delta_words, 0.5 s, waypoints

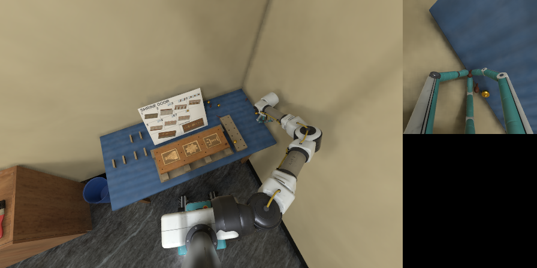R 459 1120 642, 19 98 8, -78 10 62, 9, tips 0 -10 199, 9 6 199, -10 6 199. Base. Camera 1156, 0 90 43, 100 1 0

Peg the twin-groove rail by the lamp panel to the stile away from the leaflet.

R left 40 up 34 near 50 close 9t500511496i483490493m516490494 B500500500
